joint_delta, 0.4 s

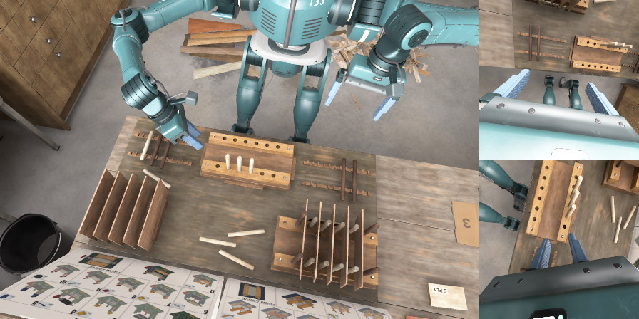R joints 88 44 -74 80 -69 89 97, 525 -177 172, -5 48 -87, 86 46 20, 36. L joints 127 53 -96 110 -66 92 -123, 412 196 286, 17 -13 -98, -4 -99 13, 110. Torso joints 363. Base. Camera 893 35 874, -43 -11 -90, -24 97 0

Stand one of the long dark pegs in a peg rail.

R512602479675346475355500
